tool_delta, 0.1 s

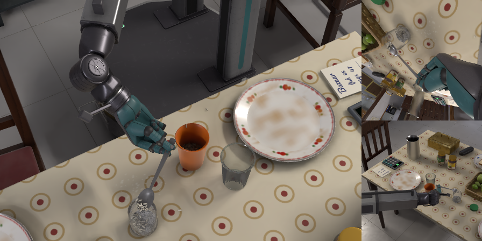R -31 1106 676, 84 -3 -54, 4 100 0, 0, tips 15 43 122, 22 57 122, 6 51 122, -8 29 64, -17 31 57. Camera 1243, 0 83 56, 100 0 0

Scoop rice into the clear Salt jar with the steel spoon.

R519465516499515541500t503542469i499486495m496474481r500500498l501500501
